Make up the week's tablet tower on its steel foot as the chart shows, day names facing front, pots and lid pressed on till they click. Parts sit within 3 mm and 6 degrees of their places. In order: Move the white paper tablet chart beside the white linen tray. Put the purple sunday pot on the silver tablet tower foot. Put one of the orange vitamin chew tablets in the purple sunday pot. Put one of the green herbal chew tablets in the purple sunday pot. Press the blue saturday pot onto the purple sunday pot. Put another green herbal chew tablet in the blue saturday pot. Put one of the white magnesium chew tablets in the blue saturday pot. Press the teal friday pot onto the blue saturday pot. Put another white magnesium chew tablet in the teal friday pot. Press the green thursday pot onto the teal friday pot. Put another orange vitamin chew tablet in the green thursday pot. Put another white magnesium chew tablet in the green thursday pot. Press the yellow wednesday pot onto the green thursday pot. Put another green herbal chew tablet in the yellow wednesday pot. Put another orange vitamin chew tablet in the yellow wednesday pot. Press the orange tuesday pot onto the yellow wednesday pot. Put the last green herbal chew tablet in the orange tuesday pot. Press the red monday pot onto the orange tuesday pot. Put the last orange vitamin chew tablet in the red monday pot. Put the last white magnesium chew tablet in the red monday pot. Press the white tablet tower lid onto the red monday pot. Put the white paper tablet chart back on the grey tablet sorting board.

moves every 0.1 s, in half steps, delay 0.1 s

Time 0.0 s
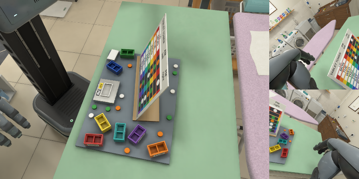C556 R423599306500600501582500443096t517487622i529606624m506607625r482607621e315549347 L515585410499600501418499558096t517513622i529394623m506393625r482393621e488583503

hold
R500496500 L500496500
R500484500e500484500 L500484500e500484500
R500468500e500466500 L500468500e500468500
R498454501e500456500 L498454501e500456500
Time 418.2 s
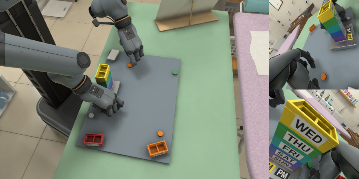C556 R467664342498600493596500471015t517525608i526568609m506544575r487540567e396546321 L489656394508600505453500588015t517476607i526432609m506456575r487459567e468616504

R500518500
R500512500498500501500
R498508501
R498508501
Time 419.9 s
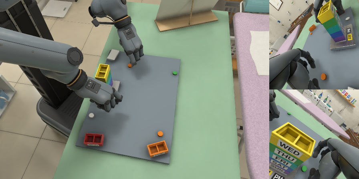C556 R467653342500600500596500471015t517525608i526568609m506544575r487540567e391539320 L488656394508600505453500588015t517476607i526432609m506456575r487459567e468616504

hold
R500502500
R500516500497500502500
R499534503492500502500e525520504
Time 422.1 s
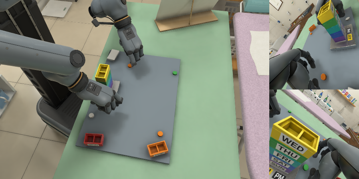C556 R467655342500600500596500471015t518524607i526568609m506544575r487540567e392540320 L488656394508600505453500588015t517476607i526432609m506456575r487459567e468616504

hold
hold
hold
R501516502497500502500
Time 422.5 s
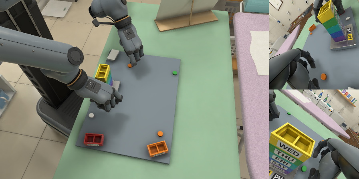C556 R467653342499600500596501471015t518524607i526568609m506544575r487540567e391538321 L488656394508600505453500588015t517476607i526432609m506456575r487459567e468616504

R501536502492500502500
R499550503489500502500
R500554500489500502500
R500544500494500501500
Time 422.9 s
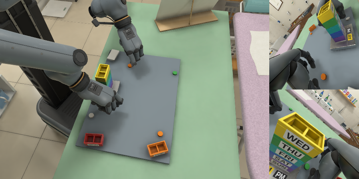C556 R467659343498600495596501471015t518524607i526568609m506544575r487540567e395543321 L488656394508600505453500588015t517476607i526432609m506456575r487459567e468616504

R498530501496500500500e519520505
R498518501
R499514503
hold
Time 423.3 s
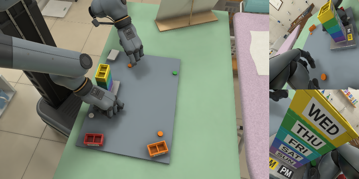C556 R467666342498600491596500471015t518524607i526568609m506544575r487540567e399548322 L488656394508600505453500588015t517476607i526432609m506456575r487459567e468615504

R498508501
Rt500500501
hold
R498506501
R497492499505500501500
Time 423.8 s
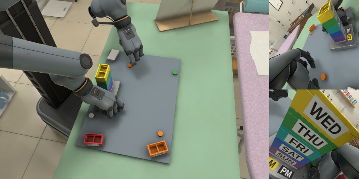C556 R467667343498600491596499471014t517525607i526568608m506544575r487540567e399549322 L488656394508600505453500588015t517476607i526432609m506456575r487459567e468616504

R499476498511500498500i500501502
R501452497512500497500
R497438499511500498500i500499500
R500444500i500499499
